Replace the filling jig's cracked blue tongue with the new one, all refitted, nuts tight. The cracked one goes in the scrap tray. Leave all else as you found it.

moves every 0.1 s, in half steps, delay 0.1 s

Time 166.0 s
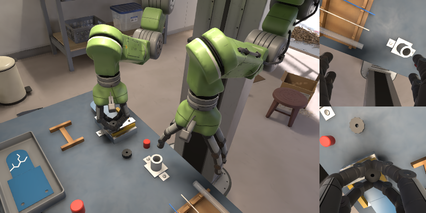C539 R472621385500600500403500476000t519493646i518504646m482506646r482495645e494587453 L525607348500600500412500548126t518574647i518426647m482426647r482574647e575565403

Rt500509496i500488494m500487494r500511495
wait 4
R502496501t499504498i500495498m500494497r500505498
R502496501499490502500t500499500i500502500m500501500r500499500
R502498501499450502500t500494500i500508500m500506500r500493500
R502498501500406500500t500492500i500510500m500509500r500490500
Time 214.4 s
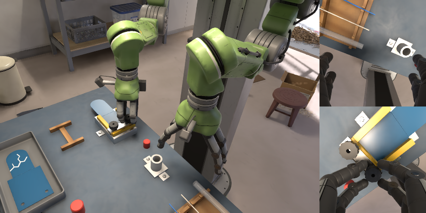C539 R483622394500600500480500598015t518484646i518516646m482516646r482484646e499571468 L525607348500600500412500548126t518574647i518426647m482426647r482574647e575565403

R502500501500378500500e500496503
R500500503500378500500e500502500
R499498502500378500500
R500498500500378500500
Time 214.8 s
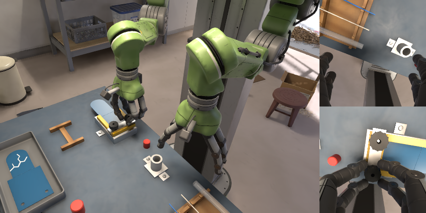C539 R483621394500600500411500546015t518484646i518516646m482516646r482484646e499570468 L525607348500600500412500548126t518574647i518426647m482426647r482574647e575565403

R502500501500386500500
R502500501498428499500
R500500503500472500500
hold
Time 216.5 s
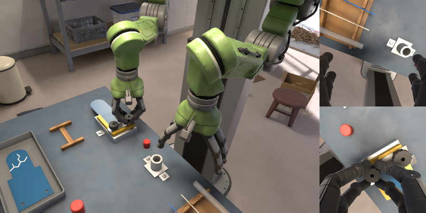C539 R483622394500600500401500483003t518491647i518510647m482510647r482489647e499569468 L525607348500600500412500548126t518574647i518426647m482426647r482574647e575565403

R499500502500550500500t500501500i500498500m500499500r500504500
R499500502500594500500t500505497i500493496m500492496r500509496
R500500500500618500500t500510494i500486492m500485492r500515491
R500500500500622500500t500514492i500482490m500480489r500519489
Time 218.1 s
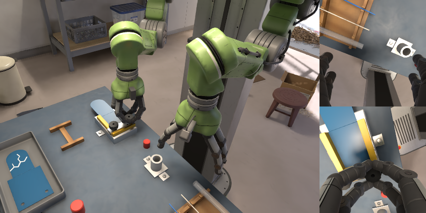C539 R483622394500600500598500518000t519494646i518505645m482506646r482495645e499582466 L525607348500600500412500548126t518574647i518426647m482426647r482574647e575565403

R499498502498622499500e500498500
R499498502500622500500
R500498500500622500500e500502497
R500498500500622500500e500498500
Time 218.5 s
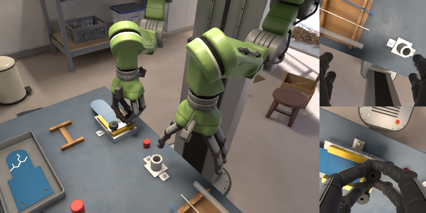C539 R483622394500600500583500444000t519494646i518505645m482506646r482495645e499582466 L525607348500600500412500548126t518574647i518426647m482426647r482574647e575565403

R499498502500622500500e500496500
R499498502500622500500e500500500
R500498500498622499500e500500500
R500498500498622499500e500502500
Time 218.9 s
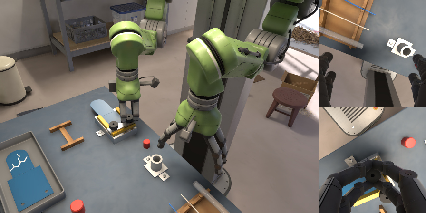C539 R483622394500600500509500400000t519494646i518505645m482506646r482495645e499582465 L525607348500600500412500548126t518574647i518426647m482426647r482574647e575565403

R499498502500622500500
R499498502500622500500
R500498500500622500500
R500498500500614500500
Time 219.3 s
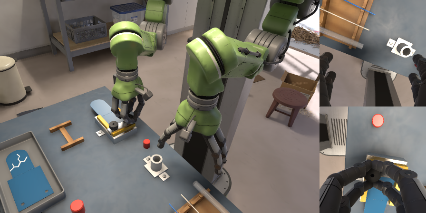C539 R483622394500600500429500430000t519494646i518505645m482506646r482495645e499584465 L525607348500600500412500548126t518574647i518426647m482426647r482574647e575565403

R500498500500572500500
R500498500498528499500
hold
hold
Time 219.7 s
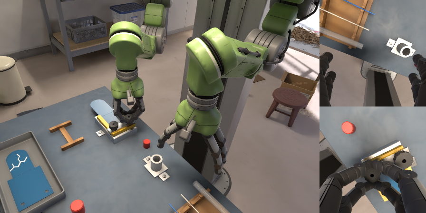C539 R482622394500600500403500477000t519494646i518505645m482503645r482497644e498587464 L525607348500600500412500548126t518574647i518426647m482426647r482574647e575565403

hold
hold
Rt499510495i500486493m500488493r500511494
R502498501500490500500t499502498i500496497m500498498r500501498
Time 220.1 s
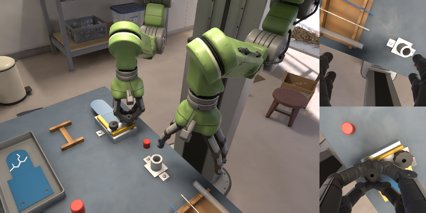C539 R482622394500600500402500478000t519494646i518505645m482503645r482497644e498587464 L525607348500600500412500548126t518574647i518426647m482426647r482574647e575565403

R502498501500450500500t499493500i500507500m500509501r500490501
R503498500502410501500t499491501i500510501m500512502r500488502
R503498500500390500500t500491502i500510502m500513503r500488503
R502498501500386500500t500494501m500510502r500491502
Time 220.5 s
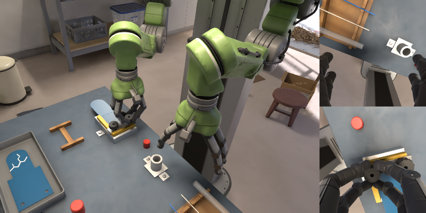C539 R482622394500600500415500447006t518488646i518510645m482509645r482490645e498586464 L525607347500600500412500548126t518574647i518426647m482426647r482574647e575565403

R500500503499386502500t500498500i500502501m500503501r500497501
R500500503499386502500t500501500m500499500r500501500
R502500501500386500500
R500498500500386500500
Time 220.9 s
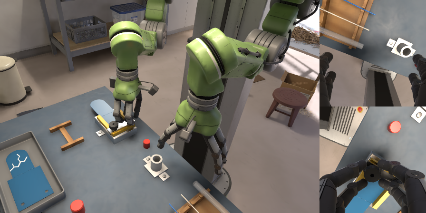C539 R483622394500600500482500402016t518483647i518516647m482517647r482483647e499583466 L525607348500600500412500548126t518574647i518426647m482426647r482574647e575565403

R499498502500386500500
R500498503500386500500
R502500501500386500500
R502500501499386502500
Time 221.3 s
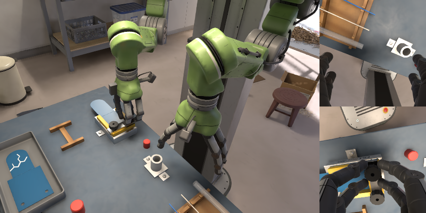C539 R483622394500600500568500427015t518485647i518516647m482516647r482485647e499578466 L525607348500600500412500548126t518574647i518426647m482426647r482574647e575565403

R502500501499386502500
R502498501500386500500
R500498503500386500500
R499498502499388502500
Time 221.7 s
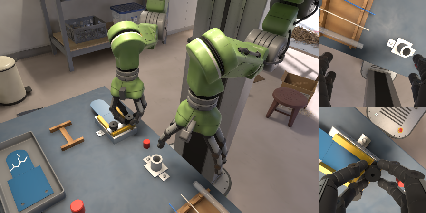C539 R483622393500600500600500492015t518485647i518516647m482516647r482485647e499575467 L525607348500600500412500548126t518574647i518426647m482426647r482574647e575565403

R500498500499388502500
R502498501500386500500
R502500501500386500500e500492500
R500500500499386502500
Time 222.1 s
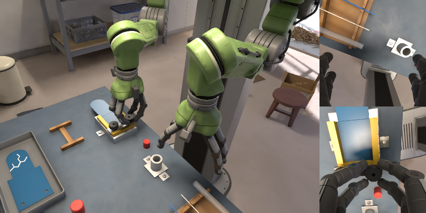C539 R483622394501600500574500567015t518485647i518516647m482516647r482485647e499571468 L525607348500600500412500548126t518574647i518426647m482426647r482574647e575565403

R500500503499386502500e500498500
R500498503500386500500
R502498501500386500500e500502497 Le500498500
R502498501500386500500e500504497
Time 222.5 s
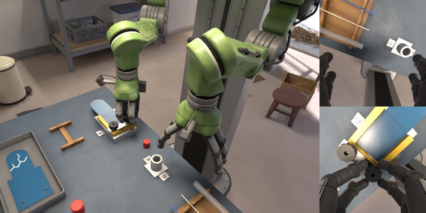C539 R483622394500600500500500600015t518485647i518516647m482516647r482485647e499570468 L525607348500600500412500548126t518574647i518426647m482426647r482574647e575565403

R502500501500386500500
R500498500499392502500
R499500502499432502500
R499498502500474500500
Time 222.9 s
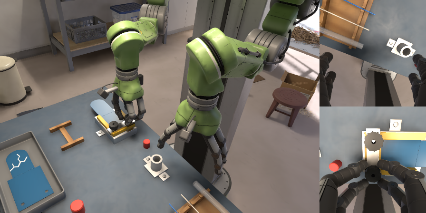C539 R483622394500600500427500569015t518485647i518516647m482516647r482485647e499569468 L525607348500600500412500548126t518574647i518426647m482426647r482574647e575565403

hold
Re500520500
R502500501
hold
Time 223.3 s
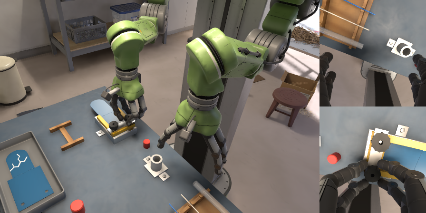C539 R482622394500600500420500560015t518485647i518516647m482516647r482485647e499569468 L525607348500600500412500548126t518574647i518426647m482426647r482574647e575565403

hold
Rt500503500i500496500m500496500r500503500
R502500501500502500500t500506500i500494500m500494500r500505500
Ri500494500m500494500r500505500
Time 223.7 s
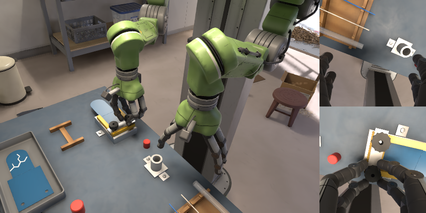C539 R483622394500600500420500560011t518486647i518514647m482514647r482486647e499570468 L525607348500600500412500548126t518574647i518426647m482426647r482574647e575565403

R500498500500502500500t500506500i500494500m500494500r500505500
R499498502500502500500t500506500i500494500m500494500r500506500
R500500503500510500500t500501499i500497498m500497498r500503498
R502500501500548500500t500504497i500493496m500491495r500509496
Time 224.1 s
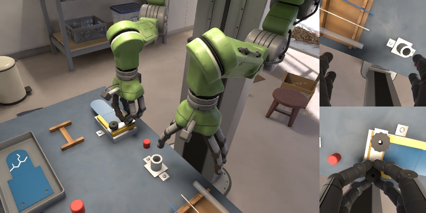C539 R483622394500600500421500562000t518493647i518508647m482509648r482489648e499570468 L525607348500600500412500548126t518574647i518426647m482426647r482574647e575565403

R500500500500588500500t500508495i500489494m500487493r500513493
R500498500499608502500t500509495i500488494m500486493r500513494
R500498500499612502500t500509496i500486493m500485493r500513494
R500498500500612500500t500510495i500485492m500483492r500513494
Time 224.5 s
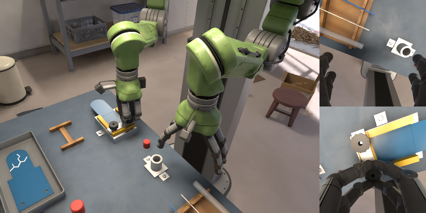C539 R483622394500600500472500596000t519494645i518506645m482507646r482494645e499573468 L525607348500600500412500548126t518574647i518426647m482426647r482574647e575565403

R500498500498612499500t500511494i500483491m500482491r500515492
R500498500500612500500
R500496500500612500500r500515492
R500498500500612500500
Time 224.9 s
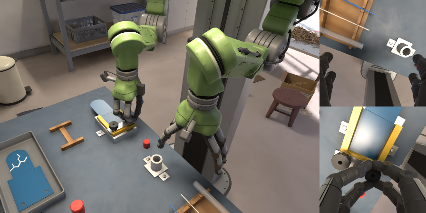C539 R483622394500600500551500586000t519494645i518505645m482507646r482495644e499578467 L525607348500600500412500548126t518574647i518426647m482426647r482574647e575565403

R500498500500612500500
R500498500500612500500
R500498500500614500500e500506497
R500498500500614500500e500498500
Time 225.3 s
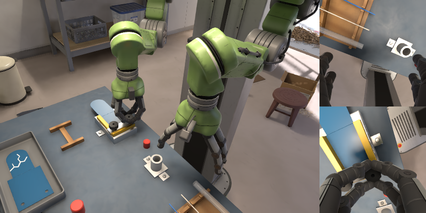C539 R483622394500600499597500522000t519493646i518503644m482507646r482497644e499582466 L525607348500600500412500548126t518574647i518426647m482426647r482574647e575565403

R500498500500612500500r500513493e498498499
R500496500500614500500i500487493e500500497
R501496498500614500500t500515494e498498499
R500496500500614500500i500490494r500508495e500498500
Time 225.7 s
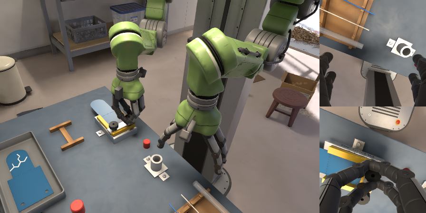C539 R483622394500600500583500445000t519492646i518499643m482509647r482501642e499582466 L525607348500600500412500548126t518574647i518426647m482426647r482574647e575565403

R500496500498616499500m500479489e500498500
R500498500498616499500i500490494r500509495
R500504500500608500500e500500500 Le500502500
R500506500501570498500
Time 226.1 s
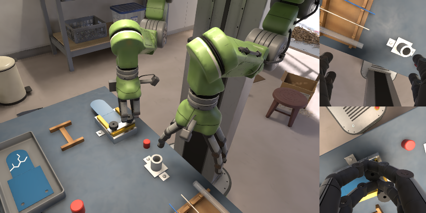C539 R483621394500600499517499402000t519489647i518496641m482510647r482503641e499582465 L525607348500600500412500548126t518574647i518426647m482426647r482574647e575565403

Rt499518492i500494496r500506497
R499510502502506501500
Rr500508496
hold
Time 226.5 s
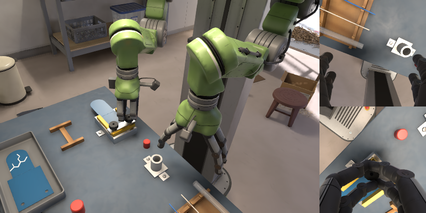C539 R483621393499600499496499400000t519491647i518498642m482510647r482501641e499581465 L525607348500600500412500548126t518574647i518426647m482426647r482574647e575565403

R499508504501500498500m500478489
Rt500509496i500498499m500485493r500501500
Rt500497499i500511503m500499498r500488504
Rt500489500i500520504m500509499r500479505
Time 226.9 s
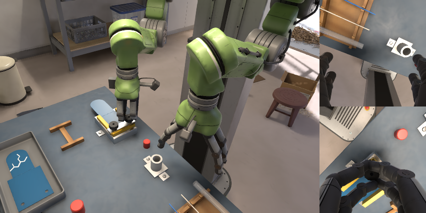C539 R483621393500600499496499400000t519491647i518499642m482510647r482501641e499581465 L525607348500600500412500548126t518574647i518426647m482426647r482574647e575565403

R500508503t500489500i500522505m500510500r500479506
Ri500522505r500480505
Ri500512502r500490502
Ri500502500m500502500r500498500
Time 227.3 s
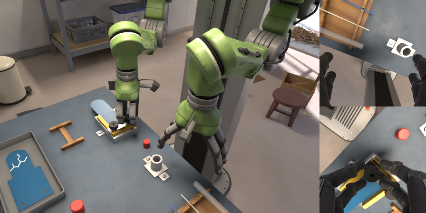C539 R483622393500600500496500400026t519480647i518522647m482519647r482479647e499582465 L525607347500600500412500548126t518574647i518426647m482426647r482574647e575565403

Ri500498500
Ri500497500r500502500
R500498503i500498500r500502500
R499492502
R500482500
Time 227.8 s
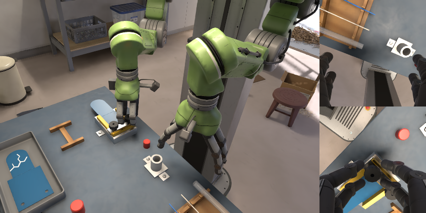C539 R483622394500600500496500400026t519479647i518521647m482521647r482479647e499582465 L525607348500600500412500548126t518574647i518426647m482426647r482574647e575565403

R502468501
R502458501
R502470501
R502488501
